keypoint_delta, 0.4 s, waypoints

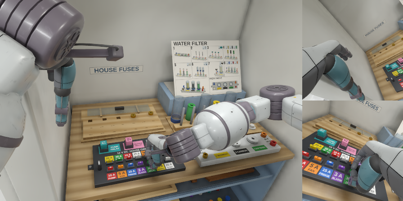R 40 617 557, -18 98 5, -19 -8 98, 0, tips 24 46 132, 29 68 135, 9 56 78. L -191 240 400, -19 96 18, 34 24 -91, 119, tips 22 14 152, 30 -130 154, 6 -130 154. Base. Camera 650, 4 52 85, 100 -7 0

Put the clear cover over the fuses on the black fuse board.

R494478511503501488498499512t500489500i498513500m500498510 L500500500
